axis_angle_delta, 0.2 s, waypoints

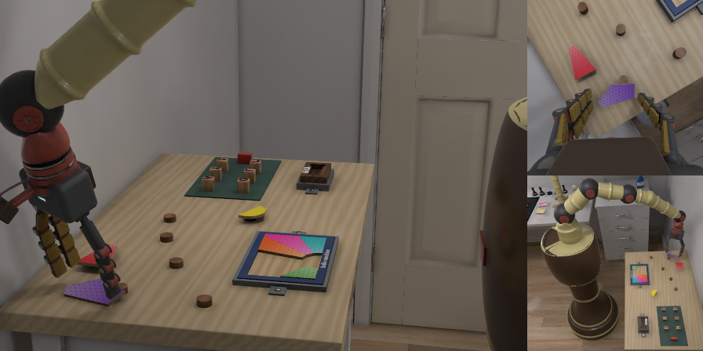R 747 46 39, -8 -29 -95, -85 51 -8, 93. Base. Camera 330 1019 533, 16 -93 -32, -99 -16 -1

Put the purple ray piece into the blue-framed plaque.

position: -0.1 -0.2 -0.5; rotation: 0.17 0.21 0.96 0.5
base: 0.1 0.0 0.0
